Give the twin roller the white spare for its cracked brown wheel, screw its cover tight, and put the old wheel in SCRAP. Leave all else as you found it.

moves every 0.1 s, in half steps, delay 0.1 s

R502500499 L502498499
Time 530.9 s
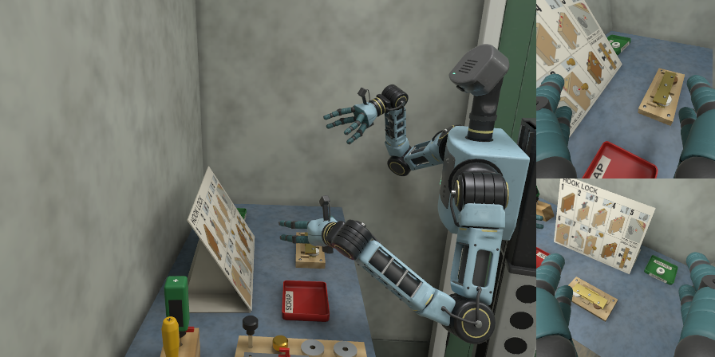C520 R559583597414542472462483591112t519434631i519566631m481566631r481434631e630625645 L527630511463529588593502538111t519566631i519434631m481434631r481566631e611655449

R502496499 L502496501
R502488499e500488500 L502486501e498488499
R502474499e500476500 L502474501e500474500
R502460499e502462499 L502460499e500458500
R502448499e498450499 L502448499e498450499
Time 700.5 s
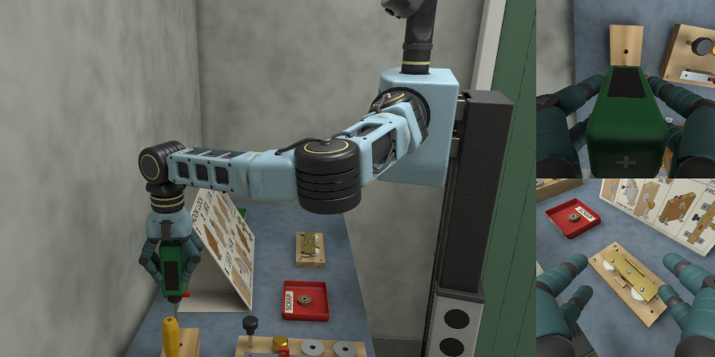C520 R551640578438550440430500572070t518457631i519543631m481543631r481457631e650573602 L456616432500600501600500508035t517526630i519474630m481476630r481523630e524554395

Li507538480m507535483r507465482
Li507538480m507535483r507465482
Li507538480m507535483r507465482
L502496501i507538480m507535483r507465482
Li507538480m507535483r507465482
L502508507i507538480m507535483r507465482
L502520513502500499500i507538480m507535483r507465482
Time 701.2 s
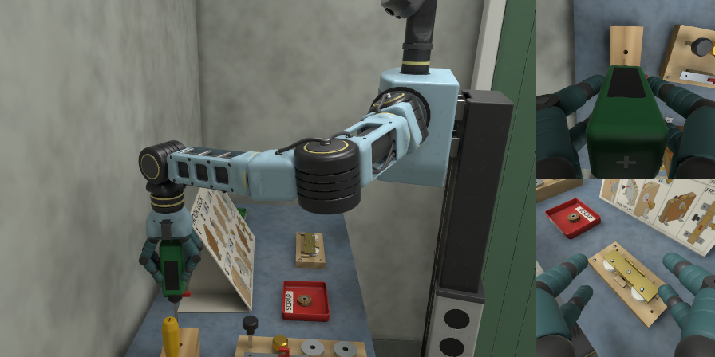C520 R551640578438550440430500572070t518457631i519543631m481543631r481457631e650573602 L456616432500600501600500508035t517526630i519474630m481476630r481523630e523554395

L502528513i507538480m507535483r507465482
L502528507i507538480m507535483r507465482
L501526502i507538480m507535483r507465482
L504522501i507538480m507535483r507465482
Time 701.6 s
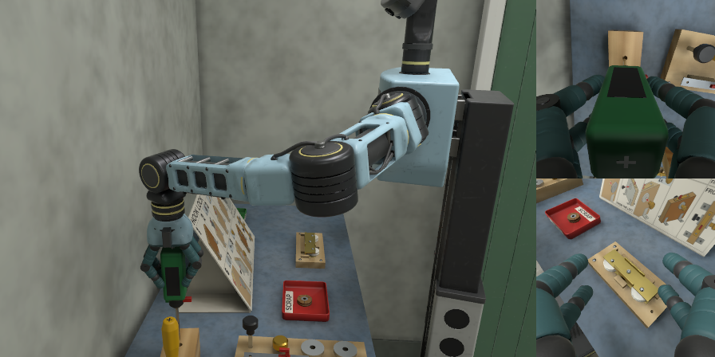C520 R551641578438550440430500572070t518457631i519543631m481543631r481457631e650573602 L456621434501600502600499508035t517526630i519474630m481476630r481523630e522555396

L504514501i507538480m507535483r507465482
L504506501i507538480m507535483r507465482
Li507538480m507535483r507465482
Li507538480m507535483r507465482
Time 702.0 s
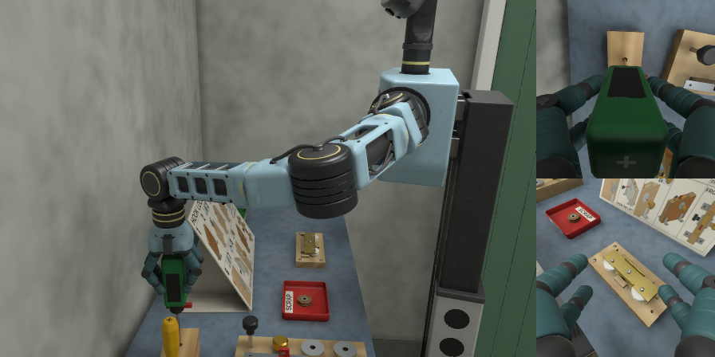C520 R551640578438550440430500572070t518457631i519543631m481543631r481457631e650573602 L456624434501600502600499508035t517526630i519474630m481476630r481523630e522556397

Li507538480m507535483r507465482
Li507538480m507535483r507465482
L502506499i507538480m507535483r507465482
L502518499i507538480m507535483r507465482
L502534501i507538480m507535483r507465482
L502544501i507538480m507535483r507465482
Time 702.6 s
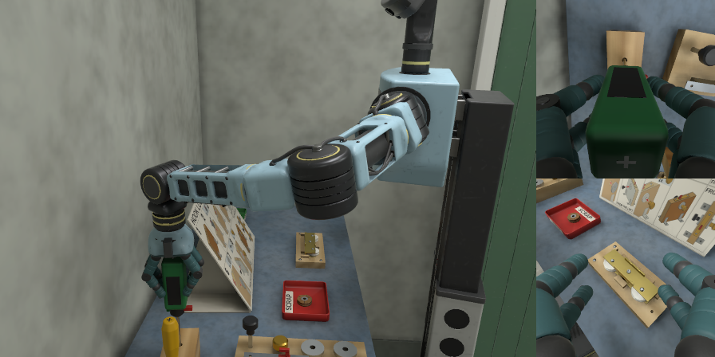C520 R551640578438550440430500572070t518457631i519543631m481543631r481457631e650573602 L456626434501600502600499508035t517526630i519474630m481476630r481523630e522556397

L502550501i507538480m507535483r507465482e491508508
L502548501i507538480m507535483r507465482
L502538501i507538480m507535483r507465482
L504528501i507538480m507535483r507465482
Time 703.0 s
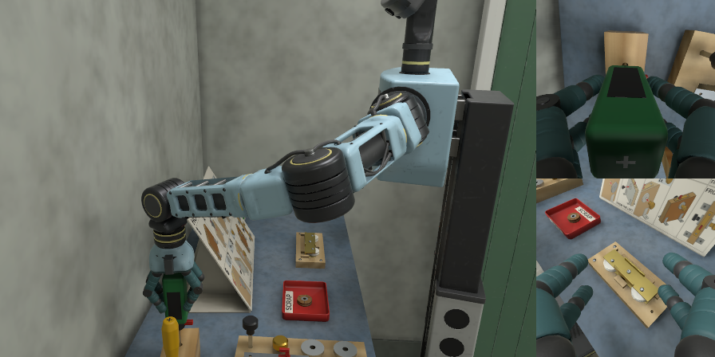C520 R551640578438550440430500572070t518457631i519543631m481543631r481457631e650573602 L456635434501600502600499509035t517526630i519474630m481476630r481523630e521558398

L502514499i507538480m507535483r507465482
Li507538480m507535483r507465482
Li507538480m507535483r507465482
Li507538480m507535483r507465482
Li507538480m507535483r507465482
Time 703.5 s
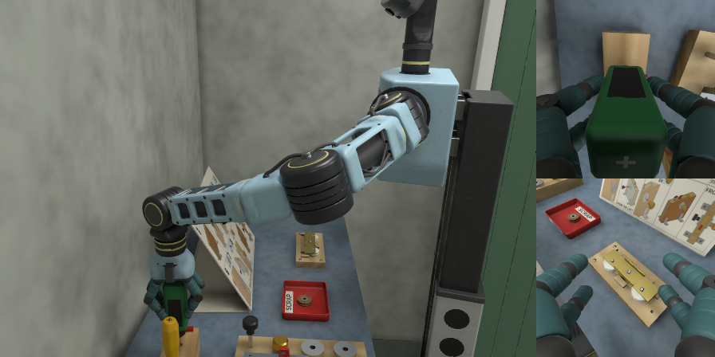C520 R551641578438550440430500572070t518457631i519543631m481543631r481457631e650573602 L456638434501600502600499508035t518526630i519474630m481476630r481524630e520559399

L502498501t500481494i503533485m503529487r503470487
Lt500493499i502513497m503512497r502488497
Lt500501500i500499500m500499500r500501500
L502498501t500503500i500497500m500497500r500503500
Lt500504500i500496500m500496500r500504500
Lt500516500i500484500m500483500r500517500
Lt500516500i500484500m500482500r500519500
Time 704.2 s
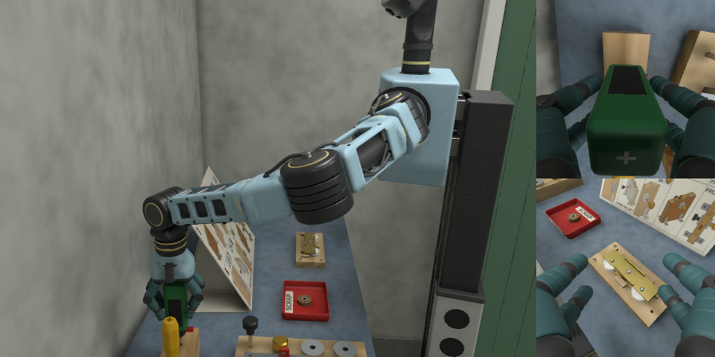C520 R551641578438549440430500572070t518457631i519543631m481543631r481457631e650573602 L456638434501600502600499508044t518531631i519470630m481471631r481528630e520559399

Lm500486500r500514500
Lt501504500i500494500r500507500
hold
hold
hold
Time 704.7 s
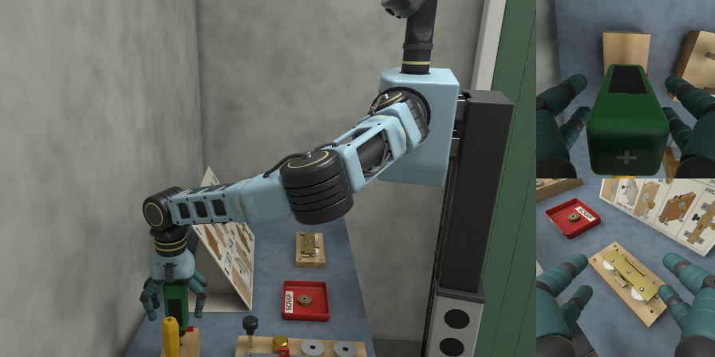C520 R551641578438549440430500572070t518457631i519543631m481543631r481457631e650573602 L456638434501600502600499508073t519545631i519455631m481455631r481545631e520559399

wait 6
L504496501
L504482501
L502464501
L502436499
L502412499
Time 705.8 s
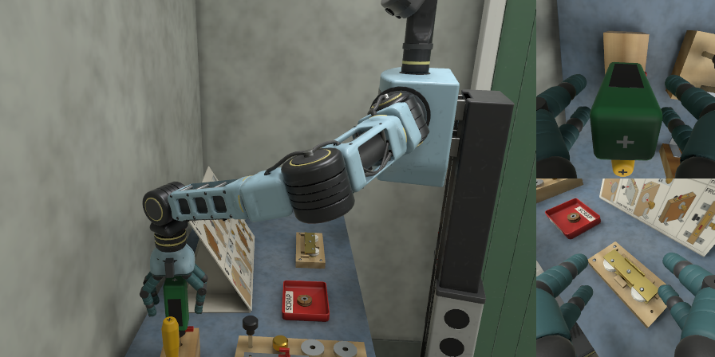C520 R551641578438550440430500572070t518457631i519543631m481543631r481457631e650573602 L456634434500600502600499509073t519545631i519455631m481455631r481545631e521558399

L506392502
L510384503499500504500
L528404504496500515500
L548434507494498529500
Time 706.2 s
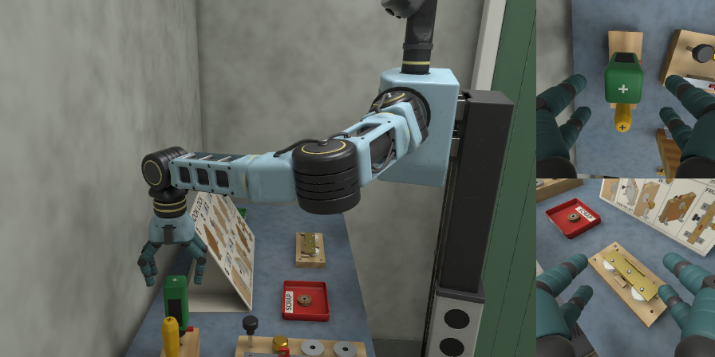C520 R551641578438549440430500572070t518457631i519543631m481543631r481457631e650573602 L457616434499600502600501508073t519545631i519455631m481455631r481545631e523554396

L564462510491498539500
L571478512490500543500
L564490510491500537500
L549496510494500527500
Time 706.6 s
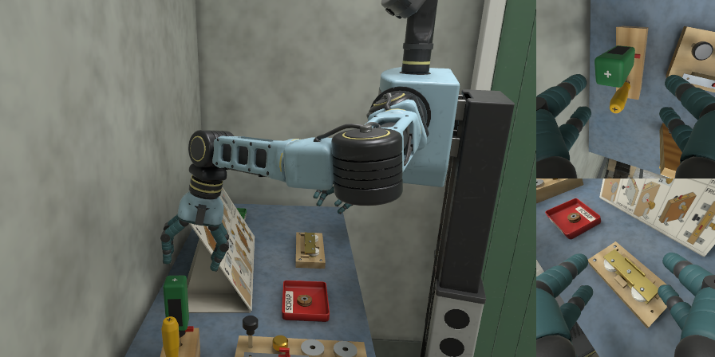C520 R552640578438549440430500572070t518457631i519543631m481543631r481457631e650573602 L467609435475597496596525508073t519545631i519455631m481455631r481545631e535548388

L527500506498500516500
L513502504
L504502501
hold
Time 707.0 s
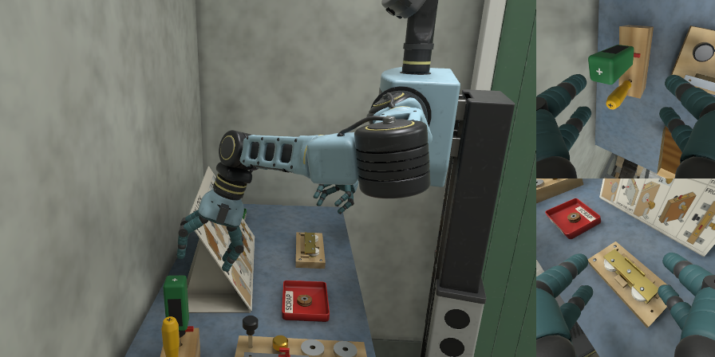C520 R551640578438549440430500572070t518457631i519543631m481543631r481457631e650573602 L471609436466594494593535508073t519545631i519455631m481455631r481545631e543544386

hold
hold
hold
hold
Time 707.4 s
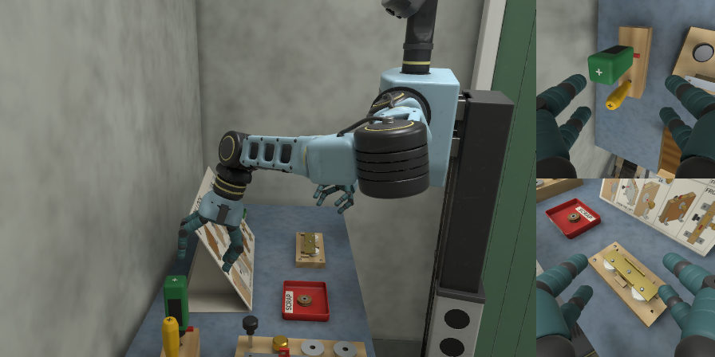C520 R551640578438549440430500572070t518457631i519543631m481543631r481457631e650573602 L471609436466594494594534508073t519545631i519455631m481455631r481545631e542544386

hold
hold
hold
hold
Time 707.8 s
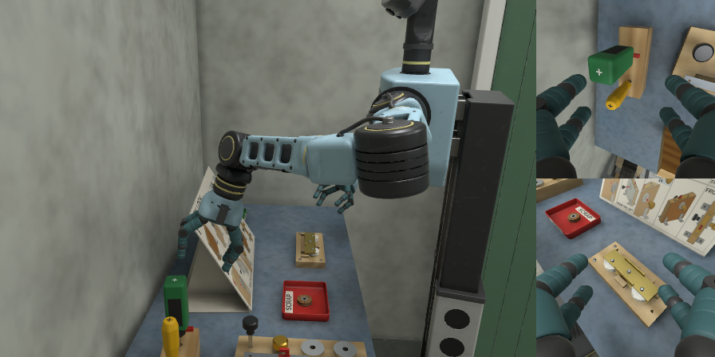C520 R551640578438549440430500572070t518457631i519543631m481543631r481457631e650573602 L471609436466594494594534508073t519545631i519455631m481455631r481545631e542544386

done
